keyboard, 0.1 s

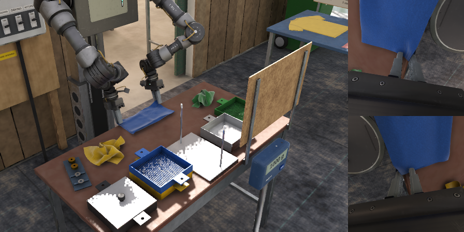R -267 1027 1507, 23 95 -22, 68 -32 -66, 16. L -79 1027 1699, 23 95 -22, -68 32 66, 16. Base. Camera 1049, 0 55 83, 100 -1 0

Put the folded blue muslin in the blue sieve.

R> a3 w3 L> a2 w3
